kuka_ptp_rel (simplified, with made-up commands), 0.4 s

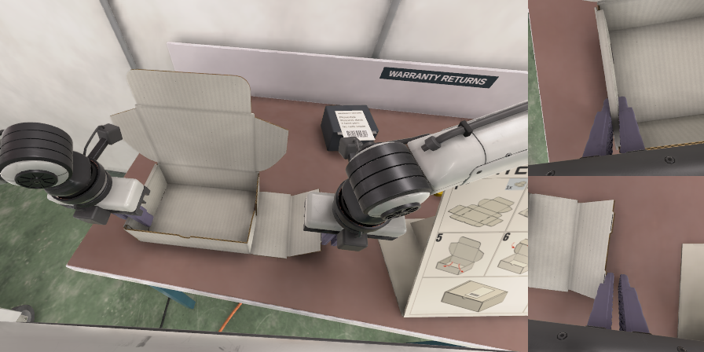R joints 107 30 -119 134 77 -68 109, 331 -116 47, 17 -2 -99, -7 -100 1, 9. L joints 97 71 -115 134 70 -71 63, 359 274 31, 17 -1 -98, -7 -100 0, 9. Torso joints 384. Head 3 53. Camera 143 3 494, 60 3 -80, 5 -100 0

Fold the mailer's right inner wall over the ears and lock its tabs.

R: PTP_REL {A1 3.08, A2 -1.39, A3 6.42, A4 -1.09, A5 6.48, A6 1.44, A7 -1.05}
R: GRIP(65.7)
L: PTP_REL {A1 0.01, A2 -0.07, A3 0.01, A4 0.07, A5 -0.04, A6 -0.06, A7 0.14}
L: GRIP(0.0)
